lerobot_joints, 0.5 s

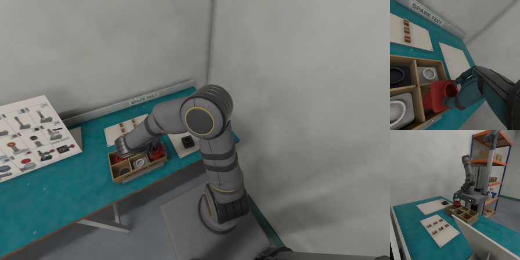R joints 10 22 51 123 116 -65 -48, 404 121 890, 0 -1 -100, 61 -79 1, 20, tips 14 16 105, 14 60 105, 5 37 53. Torso joints 519. Base. Camera 6 125 1484, 54 -28 -79, -46 -89 0
{"j1.pos": 10.2, "j2.pos": 22.3, "j3.pos": 50.7, "j4.pos": 122.9, "j5.pos": 116.3, "j6.pos": -65.2, "j7.pos": -48.1, "grip.pos": 24, "thumb_x.pos": 14.1, "thumb_y.pos": 16.5, "thumb_z.pos": 104.6, "index_x.pos": 13.7, "index_y.pos": 60.1, "index_z.pos": 105.3, "middle_x.pos": 5.5, "middle_y.pos": 37.4, "middle_z.pos": 52.8, "t1.pos": 519.2, "forward.pos": 0.0, "left.pos": 0.0, "turn_left.pos": 0.0}

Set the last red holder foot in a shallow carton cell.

{"j1.pos": 9.4, "j2.pos": 22.8, "j3.pos": 51.0, "j4.pos": 123.3, "j5.pos": 114.6, "j6.pos": -64.0, "j7.pos": -48.6, "grip.pos": 6, "thumb_x.pos": 15.7, "thumb_y.pos": 36.6, "thumb_z.pos": 99.5, "index_x.pos": 15.7, "index_y.pos": 40.6, "index_z.pos": 99.4, "middle_x.pos": 5.5, "middle_y.pos": 37.4, "middle_z.pos": 52.7, "t1.pos": 519.3, "forward.pos": 0.0, "left.pos": -0.1, "turn_left.pos": 0.0}
